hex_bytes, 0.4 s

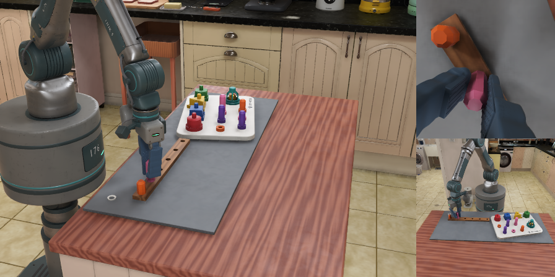R -151 623 1092, 0 100 0, -45 0 89, 19. Base. Camera 669, 0 44 90, 100 0 0

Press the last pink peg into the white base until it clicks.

7818466E17F48017E3FFF800800800
